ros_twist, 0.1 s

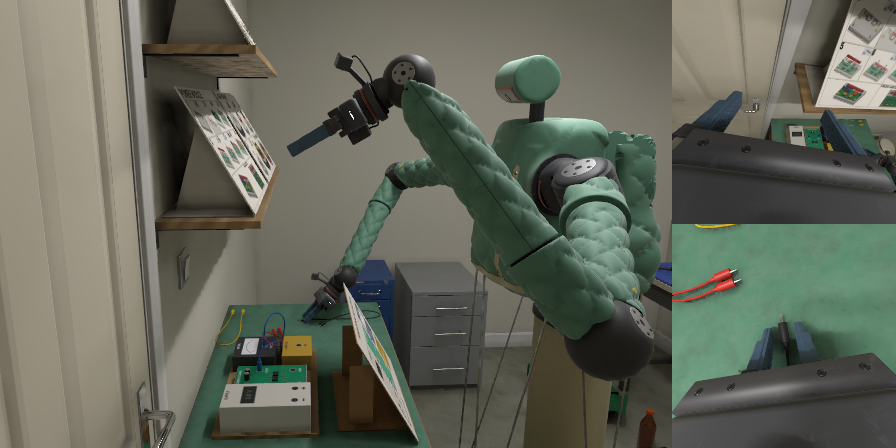R 577 -557 16, 70 -5 -71, -7 -100 0, 30. L 767 337 723, 78 -37 -50, -40 -91 4, 110. Base. Camera 957 1260 793, -25 -94 -22, -97 26 0

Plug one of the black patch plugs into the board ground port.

right_twist: {linear: {x: 0.000, y: 0.000, z: 0.000}, angular: {x: 0.00, y: -0.04, z: 0.01}}
right_gripper: {position: 0.030}
left_twist: {linear: {x: 0.000, y: 0.000, z: 0.000}, angular: {x: 0.00, y: 0.00, z: 0.00}}
left_gripper: {position: 0.110}
cmd_vel: {linear: {x: 0.000, y: 0.000}, angular: {z: 0.00}}
